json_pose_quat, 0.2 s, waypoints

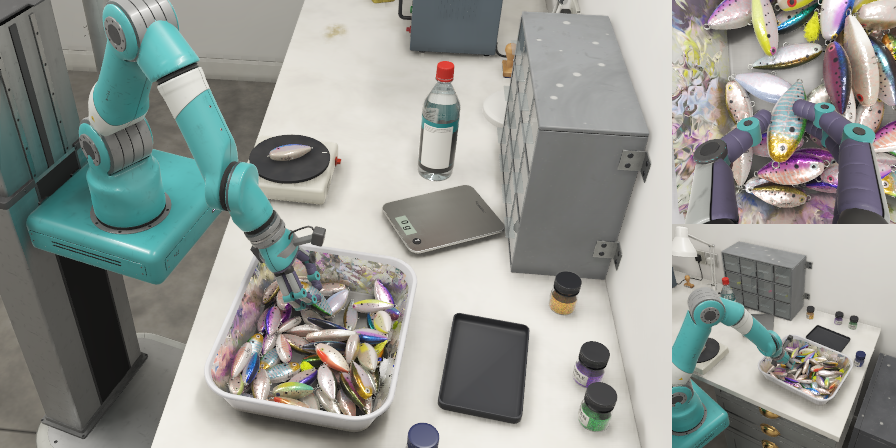R 474 -100 48, 51 10 -85, 14 -99 -3, 20, tips 0 -17 122, 10 13 121, -10 23 123. Camera 844 -917 936, -29 71 -64, 93 38 0
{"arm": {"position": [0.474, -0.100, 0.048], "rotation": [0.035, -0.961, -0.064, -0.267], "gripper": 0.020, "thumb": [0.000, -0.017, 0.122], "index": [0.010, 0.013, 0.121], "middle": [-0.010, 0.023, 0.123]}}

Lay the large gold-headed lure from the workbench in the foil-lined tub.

{"arm": {"position": [0.468, -0.100, 0.042], "rotation": [0.014, -0.929, -0.067, -0.364], "gripper": 0.004, "thumb": [0.000, -0.009, 0.119], "index": [0.010, 0.014, 0.121], "middle": [-0.010, 0.010, 0.120]}}
